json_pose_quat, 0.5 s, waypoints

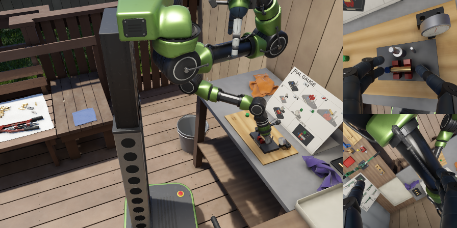R 263 -213 1601, 2 0 -100, 23 97 0, 126, tips 0 -75 146, 12 74 147, -12 74 147. L 578 16 923, 35 36 -87, 8 -93 -35, 57, tips 0 38 145, 12 -36 147, -12 -36 147. Base. Camera 5 -1002 2017, 6 75 -66, 100 -9 -1
{"right": {"position": [0.263, -0.213, 1.601], "rotation": [0.009, 0.118, 0.993, 0.001], "gripper": 0.126, "thumb": [0.000, -0.075, 0.146], "index": [0.012, 0.074, 0.147], "middle": [-0.012, 0.074, 0.147]}, "left": {"position": [0.578, 0.016, 0.923], "rotation": [0.183, -0.966, -0.009, -0.181], "gripper": 0.057, "thumb": [0.000, 0.038, 0.145], "index": [0.012, -0.036, 0.147], "middle": [-0.012, -0.036, 0.147]}, "base": [0.000, 0.000, 0.000]}

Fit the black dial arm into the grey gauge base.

{"right": {"rotation": [0.010, 0.118, 0.993, 0.001]}, "left": {"position": [0.642, -0.006, 0.990], "rotation": [0.006, -0.977, -0.075, -0.198], "gripper": 0.063, "thumb": [0.000, 0.040, 0.145], "index": [0.012, -0.039, 0.147], "middle": [-0.012, -0.039, 0.147]}}
